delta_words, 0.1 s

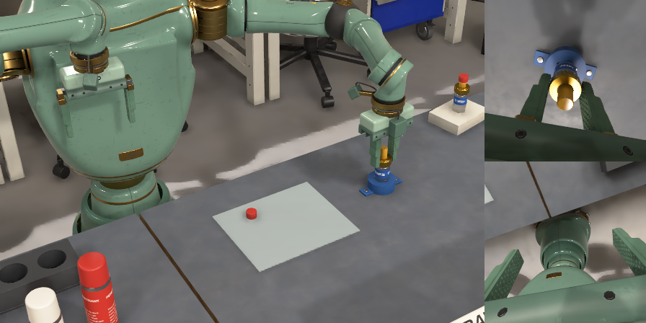R -297 749 1243, 0 100 0, -92 0 -39, 110. L 274 926 1355, 0 100 0, 85 0 53, 36. Base. Camera 1004, -2 56 83, 100 3 0

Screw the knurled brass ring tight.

R right 0 L down 1 cw 11 open 11 B500500500
